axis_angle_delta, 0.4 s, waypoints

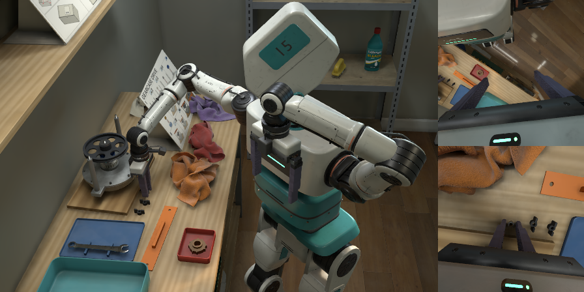R 343 -500 13, 0 0 -100, 75 66 0, 28. L 271 139 447, 0 0 -100, 0 100 0, 128. Base. Camera 951 866 1330, -46 -65 -61, -80 60 -4

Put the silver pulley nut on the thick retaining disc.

right position: 0.0 0.0 0.0; rotation: -0.37 -0.02 -0.93 0.8; gripper: 1.1
left position: 0.0 0.1 0.0
base: 0.0 0.0 0.0
